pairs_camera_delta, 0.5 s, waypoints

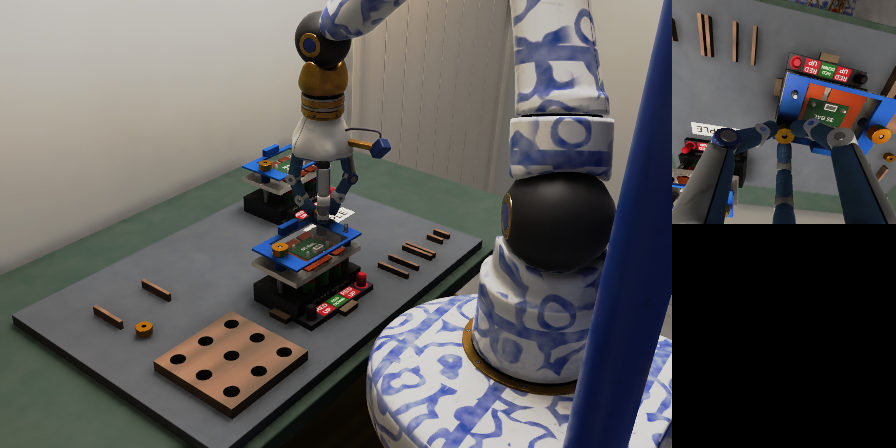R -20 -22 1083, -1 88 48, -84 25 -48, 18, tips 0 -16 146, 15 8 146, -15 9 146. Base. Camera 630, 2 -88 -48

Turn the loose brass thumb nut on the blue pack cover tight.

position x=-1 y=+0 z=-1 rotation rx=-0.7 ry=+51.6 rz=+28.3 grip=-14 thumb thumb_x=+0 thumb_y=+7 thumb_z=-3 index index_x=-9 index_y=-5 index_z=-4 middle middle_x=+9 middle_y=-5 middle_z=-4 | base forward=+1 left=+0 turn_left=+0.0
